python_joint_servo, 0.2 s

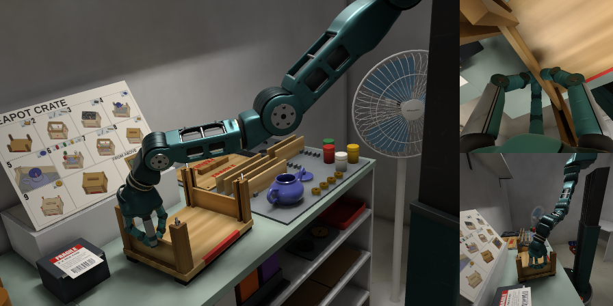R joints -68 43 45 -18 -53 -157, 324 516 84, 4 -8 -100, -64 -77 4, 5, tips 0 -8 150, 14 8 152, -7 4 150. Torso joints 817. Base. Camera -505 752 619, 81 -46 -37, -53 -84 -11
arm.servo_j([-1.192, 0.742, 0.785, -0.312, -0.927, -2.745])
arm.gripper.move(0.005)
arm.move_thumb(0.000, -0.008, 0.150)
arm.move_index(0.014, 0.008, 0.152)
arm.move_middle(-0.007, 0.004, 0.150)
torso.move(0.817)
base.move(0.000, 0.000, 0.000)

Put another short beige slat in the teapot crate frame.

arm.servo_j([-1.192, 0.740, 0.787, -0.312, -0.927, -2.745])
arm.gripper.move(0.000)
arm.move_thumb(0.000, -0.011, 0.150)
arm.move_index(0.009, 0.005, 0.149)
arm.move_middle(-0.008, 0.004, 0.149)
